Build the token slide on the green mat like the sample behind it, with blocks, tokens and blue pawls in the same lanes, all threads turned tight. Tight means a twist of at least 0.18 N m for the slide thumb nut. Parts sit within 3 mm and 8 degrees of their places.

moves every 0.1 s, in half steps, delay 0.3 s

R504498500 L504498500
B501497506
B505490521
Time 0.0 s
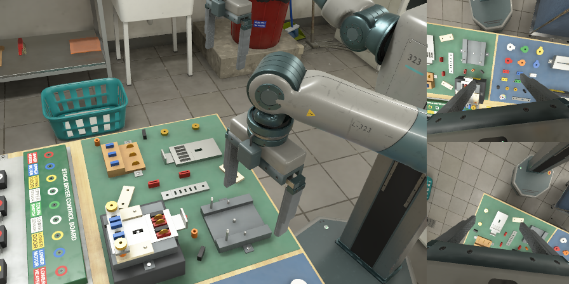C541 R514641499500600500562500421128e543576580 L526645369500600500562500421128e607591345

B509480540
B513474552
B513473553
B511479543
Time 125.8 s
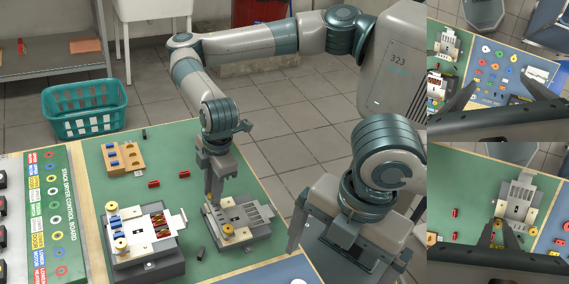C541 R509699419500600500537500407025e488640501 L553645335500600500575500434128e637591331

R502498501500636500500e501508496
R502498501499636502500
R502498501499636502500
R504498501499636502500
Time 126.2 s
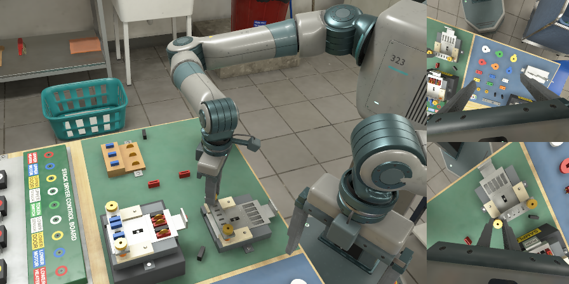C541 R509699419500600500460500409025e489642500 L553645335500600500575500434128e637591331

R504498501497638501500
R503498503499638502500
R503498503500638500500
R503498503500636500500e503512497
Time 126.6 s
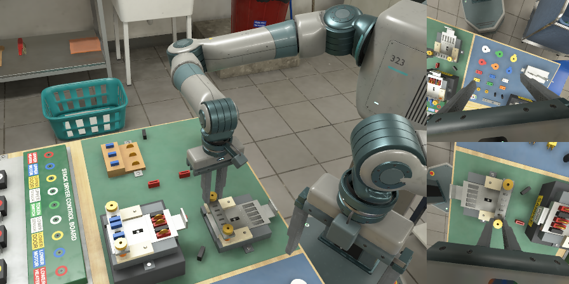C541 R509699419500600500407500464025e489644500 L553645335500600500575500434128e637591331

R504498501500636500500e498494499
R504498501500636500500
R504498501500636500500
R504498501500636500500e502508494
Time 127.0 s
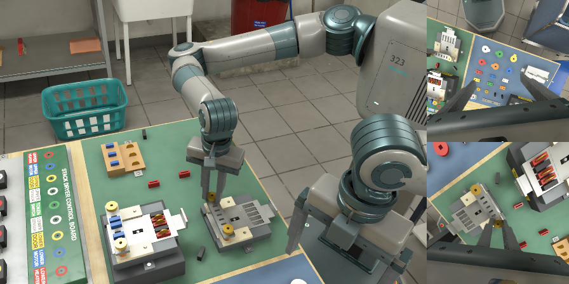C541 R509699419500600500409500541025e490646500 L553645335500600500575500434128e637591331

R504498501500636500500
R504498501500638500500e498494499
R504498501500638500500e497488497
R504498501500638500500
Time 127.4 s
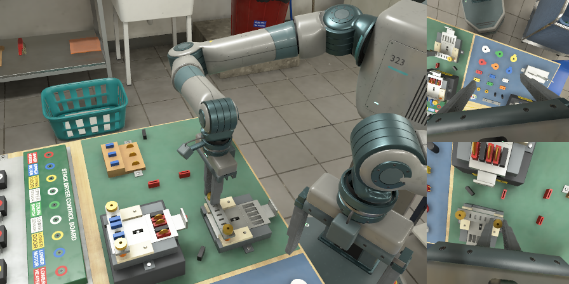C541 R509699419500600500464500593025e490646500 L553645335500600500575500434128e637591331

R504498501500636500500
R504498501500628500500
R504498501500592500500
R504498501500552500500
